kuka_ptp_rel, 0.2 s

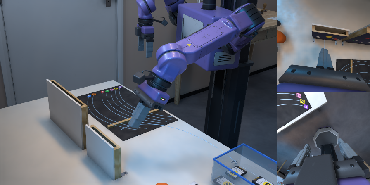R joints 152 11 53 115 -13 -71 86, 358 -9 139, 0 0 -100, 0 -100 0, 94. L joints 146 52 5 68 -23 -53 -173, 613 578 127, 51 1 -86, 20 -98 10, 0. Torso joints 588. Camera 899 1374 613, -32 -85 -42, -94 34 2

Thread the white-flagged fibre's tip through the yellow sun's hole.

R: PTP_REL {A1 0.09, A2 0.09, A3 0.03, A4 0.03, A5 0.07, A6 -0.10, A7 0.01}
L: PTP_REL {A1 -5.15, A2 0.27, A3 3.45, A4 0.00, A5 -3.38, A6 4.39, A7 0.97}
